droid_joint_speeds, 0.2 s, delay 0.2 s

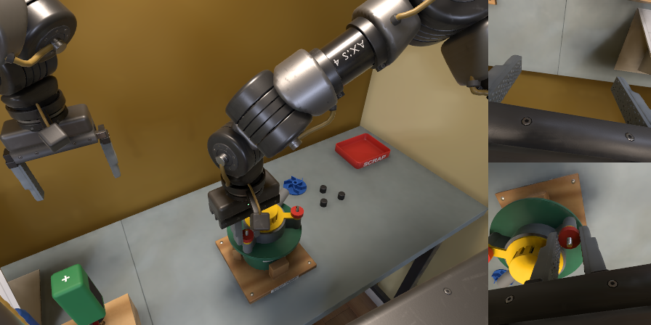R joints 134 -17 -115 98 -45 36 -155, 401 99 959, 0 0 -100, -9 100 0, 24. L joints 143 29 -136 89 -77 44 136, 533 343 1087, 0 0 -100, 0 100 0, 110. Torso joints 624. Camera 70 231 1432, 71 -29 -65, -41 -91 -4

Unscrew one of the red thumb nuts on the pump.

[-0.23, 0.06, 0.27, -0.07, -0.46, -0.11, 2.01, 0.64, 0.00, 0.00, 0.00, 0.00, 0.00, 0.00, 0.00, 0.00, 0.000]
